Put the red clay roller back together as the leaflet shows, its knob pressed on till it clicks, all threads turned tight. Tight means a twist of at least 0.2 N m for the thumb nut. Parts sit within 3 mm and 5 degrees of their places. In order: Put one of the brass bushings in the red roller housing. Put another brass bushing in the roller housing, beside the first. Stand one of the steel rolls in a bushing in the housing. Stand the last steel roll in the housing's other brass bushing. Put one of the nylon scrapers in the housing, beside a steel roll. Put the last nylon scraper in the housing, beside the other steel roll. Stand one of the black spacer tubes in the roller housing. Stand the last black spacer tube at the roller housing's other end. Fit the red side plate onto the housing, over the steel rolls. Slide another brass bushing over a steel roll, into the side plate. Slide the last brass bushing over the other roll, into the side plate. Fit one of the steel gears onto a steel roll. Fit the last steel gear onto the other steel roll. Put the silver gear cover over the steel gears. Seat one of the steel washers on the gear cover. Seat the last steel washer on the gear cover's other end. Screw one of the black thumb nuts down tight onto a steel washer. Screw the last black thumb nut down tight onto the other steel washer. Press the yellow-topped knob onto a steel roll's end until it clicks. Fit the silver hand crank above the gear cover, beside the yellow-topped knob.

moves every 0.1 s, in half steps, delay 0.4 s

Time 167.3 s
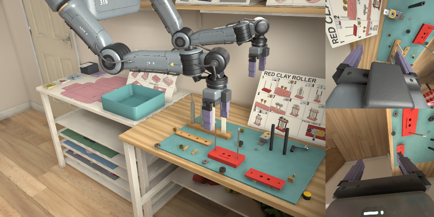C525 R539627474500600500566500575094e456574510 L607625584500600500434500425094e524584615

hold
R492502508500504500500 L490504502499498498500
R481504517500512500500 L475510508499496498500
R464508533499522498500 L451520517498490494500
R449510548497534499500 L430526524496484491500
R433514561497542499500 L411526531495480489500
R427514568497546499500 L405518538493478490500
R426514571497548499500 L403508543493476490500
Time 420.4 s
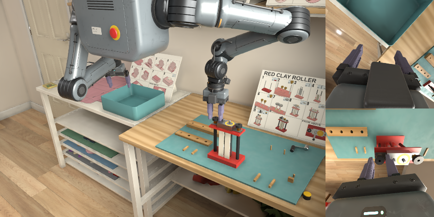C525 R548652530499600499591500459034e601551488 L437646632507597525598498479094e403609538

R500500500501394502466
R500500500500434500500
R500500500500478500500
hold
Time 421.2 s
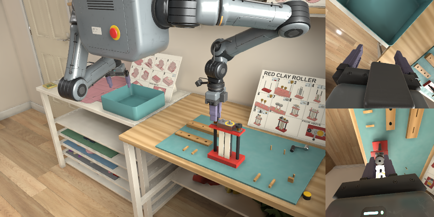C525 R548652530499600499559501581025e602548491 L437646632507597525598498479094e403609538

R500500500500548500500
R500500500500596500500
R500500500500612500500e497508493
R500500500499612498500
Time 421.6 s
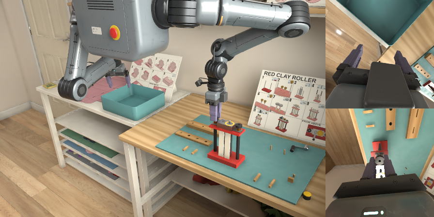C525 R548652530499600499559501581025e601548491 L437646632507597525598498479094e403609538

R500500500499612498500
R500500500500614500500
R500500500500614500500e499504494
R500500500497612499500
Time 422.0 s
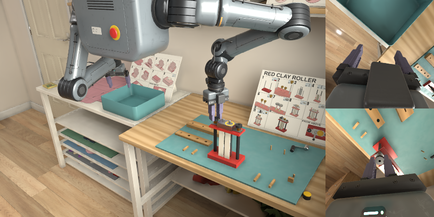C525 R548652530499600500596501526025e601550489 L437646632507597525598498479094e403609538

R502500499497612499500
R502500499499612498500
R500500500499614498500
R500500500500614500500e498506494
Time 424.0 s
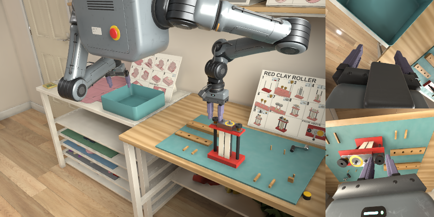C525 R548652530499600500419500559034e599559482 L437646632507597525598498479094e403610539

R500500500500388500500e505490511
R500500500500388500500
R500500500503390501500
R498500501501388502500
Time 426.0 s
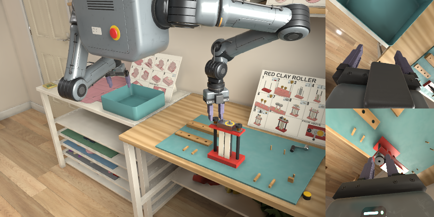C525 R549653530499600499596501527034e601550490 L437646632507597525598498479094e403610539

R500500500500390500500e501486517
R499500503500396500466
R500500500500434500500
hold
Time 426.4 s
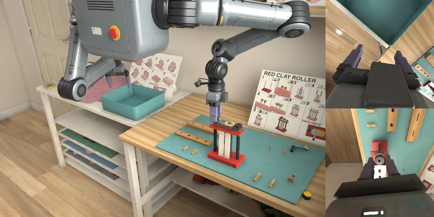C525 R549653530499600500543501590034e602548491 L437646632507597525598498479094e403610539

hold
hold
hold
hold
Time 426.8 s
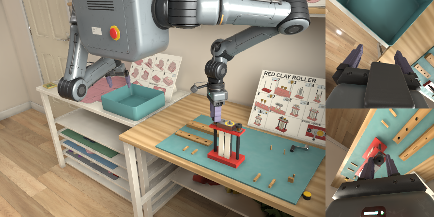C525 R548653530500600499485501599031e602546494 L437646632507597525598498479094e403610539

hold
R500500500500542500500
R500500500500586500500
R500500500500600500500
R500500500500600500500e499506492
R500500500500602500500
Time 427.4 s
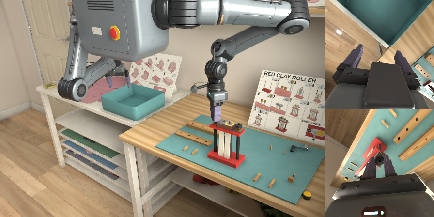C525 R548653530499600499489501599025e602546493 L437646632507597525598498479094e403610539

R500500500497602499500
R500500500497602499500
R500500500500602500500e498506494
R500500500500602500500
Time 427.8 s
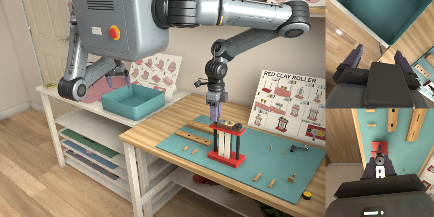C525 R548653530499600500560501580025e602548491 L437646632507597525598498479094e403609539

R500500500500602500500
R500500500499602498500
R500500500499596498500
R500500500500572500500
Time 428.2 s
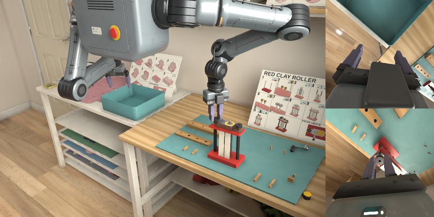C525 R548653530499600499599501515025e601550490 L437646632507597525598498479094e403609538

R502500499500548500500e498498501
R502500499500536500500
R502500499500534500500
R500500500498534501500
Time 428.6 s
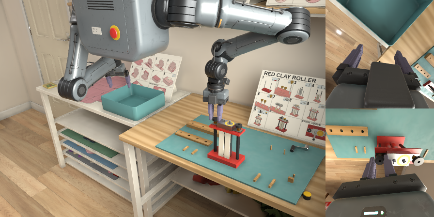C525 R548653530499600500584500446025e601553487 L437646632507597525598498479094e403609539

R502500499498538501500
R502500499499562498500
R502500499499584498500
R502500499497582499500
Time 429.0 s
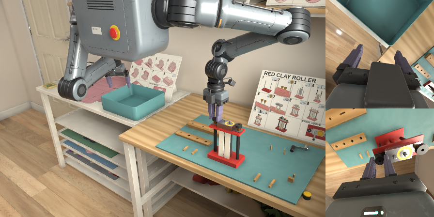C525 R548653530499600500565500424025e601553487 L437646632507597525598498479094e403609538

R502500499497568499500e500502504
R502500499499548498500
R502500499500530500500
R502500499500522500500
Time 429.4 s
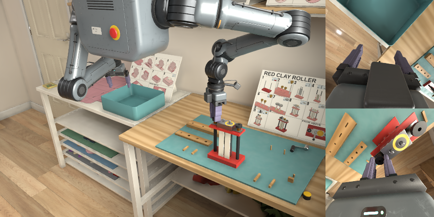C525 R548653530499600500521500402025e600554486 L437646632507597525598498479094e403609538

R502500499500520500500
R502500499499520498500
R500500500500500500500
hold
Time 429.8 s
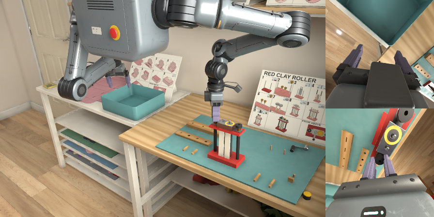C525 R548653530499600500489500401025e600555485 L437646632507597525598498479094e403609538

hold
R500500500
hold
hold
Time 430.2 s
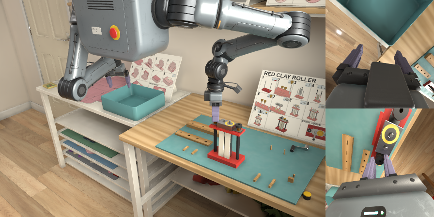C525 R548653530499600500483500402025e600555485 L437646632507597525598498479094e403609538

R500500500500512500500
R500500500500532500500
R500500500500546500500
R500500500498548501500
R500500500498548501500
R500500500500548500500
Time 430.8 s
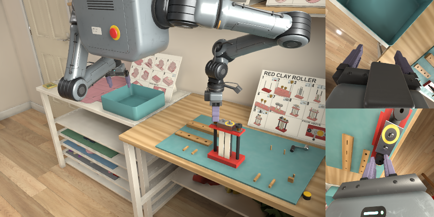C525 R548653530499600500480500402025e600555484 L437646632507597525598498479094e403609538

R500500500500548500500e500498500
R500500500500548500500
R500500500498546501500
R500500500498544501500
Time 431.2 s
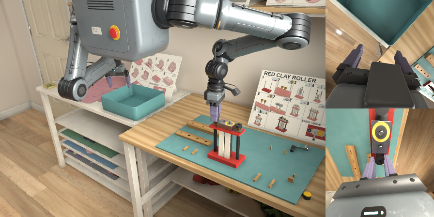C525 R548653530498600500448499414026e600556484 L437646632507597525598498479094e403609538

R500500500500532500500
hold
hold
R500500500498524501500
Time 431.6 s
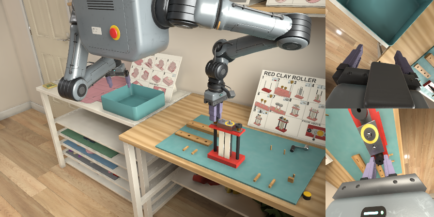C525 R548653530498600500421499438024e600556483 L437646632507597525598498479094e403609538

R500500500497548499500
R500500500500556500500
R500500500500550500500
R501500497500532500500
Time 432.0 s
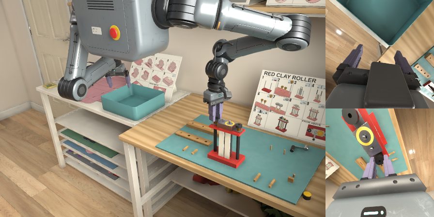C525 R548653530498600500414499449024e600557483 L437646632507597525598498479094e403609538

R500500500
hold
hold
R500500500498502501510
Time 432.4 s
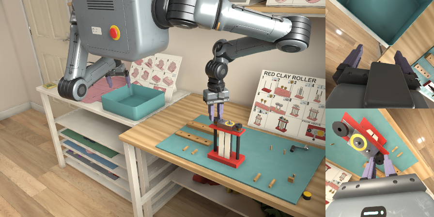C525 R548653530499600500402499483026e599558482 L437646632507597525598498479094e403609538

R500500500498502501508
R500500500500500500500
hold
hold
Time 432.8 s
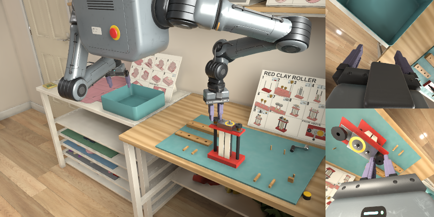C525 R548653530499600500401499488026e599558482 L437646632507597525598498479094e403609538

hold
R500492500
R500478500500498500500
R511464489500494500508e507472486
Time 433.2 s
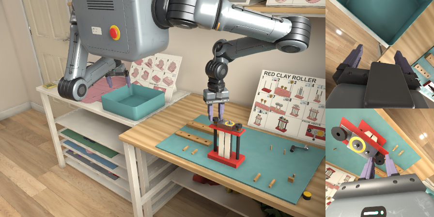C525 R548653530499600500401499488036e599558482 L437646632507597525598498479094e403609538

R529456470500486500500
R550464448500480500500
R564482431500480500500
R572496424500480500500
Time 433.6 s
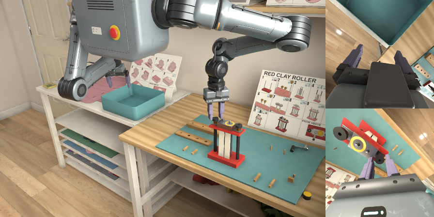C525 R548651530499600500401499487034e599557482 L437646632507597525598498479094e403609538

R575502420500478500500
R575508420500478500500
R575516422499478498500
R572524424499478498500
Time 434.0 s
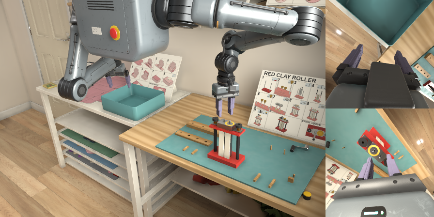C525 R558643520499600500403499475042e599548464 L437646632507597525598498479094e403610539

R570534424502478499500
R569542427502480499500
R568550430500482500500
R565556433499482498500
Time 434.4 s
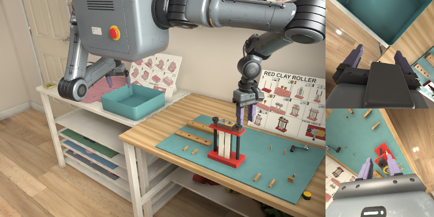C525 R575645502499600499408499460042e589540440 L437646632507597525598498479094e403610539

R561562435501484497500
R558566438502484499500
R557568441500484500500
R557570441499484498500
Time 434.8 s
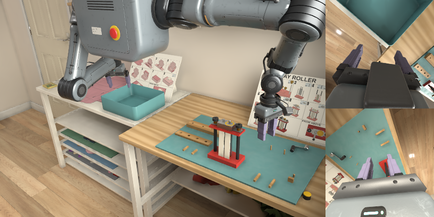C525 R590654486499600500416499446042e582536431 L437646632507597525598498479094e403610539

R555572442499484498500
R554570442500484500500e523534538
R553564447502484499500e522534541
R544554460501486497500
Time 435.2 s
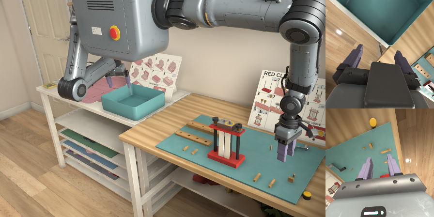C525 R603669472499600500423499436042e584539433 L437646632507597525598498479094e403610539

R523542473499492498500
R508526488
R503510497
hold
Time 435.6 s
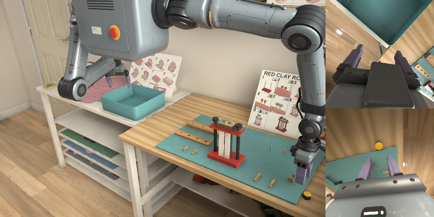C525 R615684460499600500431500427042e589547441 L437646632507597525598498479094e403609538

R500500500500498500500
hold
R501500502500500500500
hold
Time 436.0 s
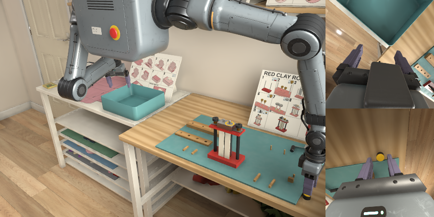C525 R619690456500600500434500425042e590551445 L437646632507597525598498479094e403609539

hold
hold
hold
hold
R496510502
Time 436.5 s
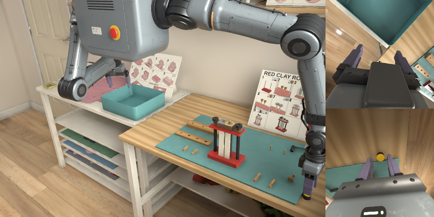C525 R619690456500600500435500424042e590551445 L437646632507597525598498479094e403609539

R492520501
R492528501
R497530499
R498526501
R500522500
R500512500
